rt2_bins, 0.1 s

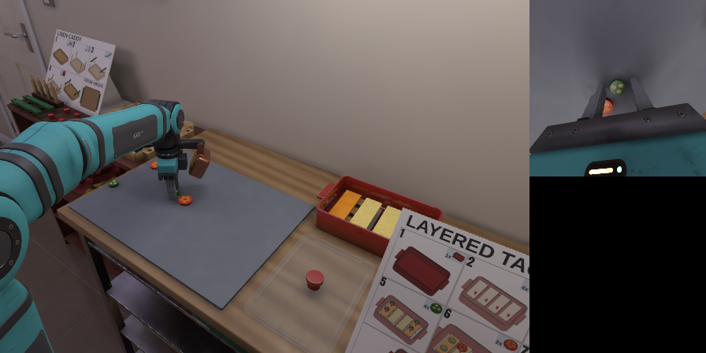R 454 419 22, 0 0 -100, 49 87 0, 44. Camera 208 -360 620, 48 67 -57, 82 -56 3

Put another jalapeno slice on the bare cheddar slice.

0 128 128 128 128 128 128 200
